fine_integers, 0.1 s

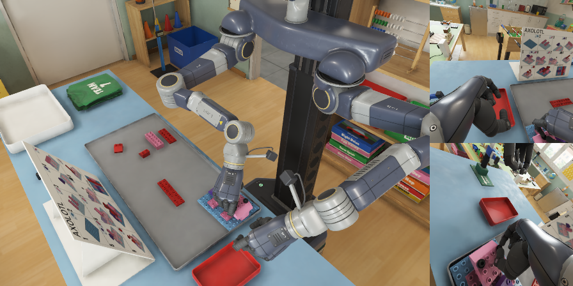R 437 173 843, -1 0 -100, 85 53 -1, 0, tips 18 35 106, 19 54 108, 7 44 66, -10 42 58, -21 41 53. L 513 304 950, -4 -68 -73, -99 -5 10, 15, tips 17 -26 107, 17 -67 108, 6 -44 74, -10 -40 66, -22 -39 59. Base. Camera 831 625 1649, -45 -60 -67, -78 63 -4
43689,17319,84345,-15286,-27394,50,0,1776,3473,10609,1923,5440,10804,667,4411,6564,-1006,4207,5847,-2134,4053,5304,51285,30405,94969,18327,-16824,6235,1452,1698,-2600,10675,1738,-6750,10793,646,-4352,7427,-984,-4005,6589,-2153,-3948,5932,0,0,0

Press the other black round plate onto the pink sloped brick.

43636,17261,84259,-15281,-27396,44,0,1776,3771,10439,1968,5100,10623,665,4417,6497,-1016,4234,5832,-2119,4086,5295,51287,30418,94964,18335,-16832,6226,1497,1716,-2547,10677,1737,-6760,10799,647,-4394,7370,-986,-4012,6540,-2131,-3948,5896,9,-6,-1
